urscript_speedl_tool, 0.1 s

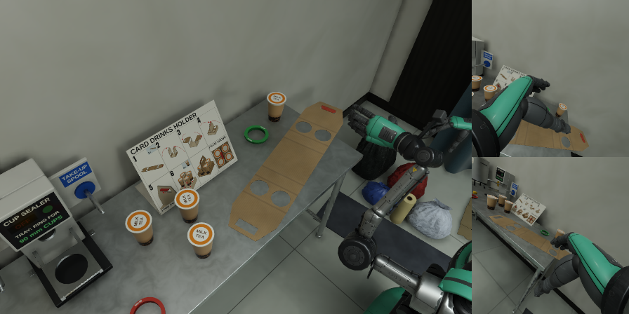R 777 979 922, -49 87 -5, -82 -43 38, 96, tips 15 -12 123, 21 106 124, 4 106 125, -13 107 122, -28 104 102. L 417 725 785, 9 43 90, 95 24 -21, 96, tips 26 7 125, 21 -108 123, 4 -108 125, -13 -108 121, -28 -104 102. Base. Camera 1233, 1 76 65, 100 -1 0

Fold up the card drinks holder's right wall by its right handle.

speedl(in_tool([0.000, 0.004, -0.005, 0.00, 0.00, 0.00]), a=5) # right
rq_move(0) # right
set_thumb([0.000, 0.000, 0.000]) # right
set_index([0.000, 0.000, 0.000]) # right
set_middle([0.000, 0.000, 0.000]) # right
set_ring([0.000, 0.000, 0.000]) # right
set_little([0.000, 0.000, 0.000]) # right
speedl(in_tool([0.000, 0.000, 0.000, 0.00, 0.00, 0.00]), a=5) # left
rq_move(98) # left
set_thumb([0.033, -0.296, -0.174]) # left
set_index([0.019, -0.090, -0.080]) # left
set_middle([0.000, -0.125, -0.062]) # left
set_ring([-0.016, -0.117, -0.072]) # left
set_little([-0.041, -0.062, -0.051]) # left
set_base([0.000, 0.000, 0.00])
